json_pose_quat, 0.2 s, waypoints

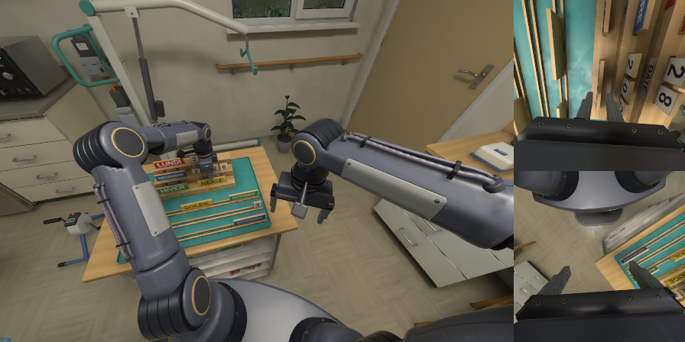R 309 -10 1025, 0 0 -100, 0 100 0, 110. L 514 371 845, 0 0 -100, 86 51 0, 24. Base. Camera 50 23 1433, 66 19 -72, 27 -96 0
{"right": {"position": [0.309, -0.010, 1.025], "rotation": [0.001, 0.000, -1.000, 0.001], "gripper": 0.110}, "left": {"position": [0.514, 0.371, 0.845], "rotation": [0.000, -0.497, -0.868, 0.000], "gripper": 0.024}, "base": [0.000, 0.000, 0.000]}

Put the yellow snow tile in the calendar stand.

{"right": {"position": [0.308, -0.010, 1.025], "rotation": [0.001, 0.000, -1.000, 0.000]}, "left": {"position": [0.502, 0.364, 0.878]}}
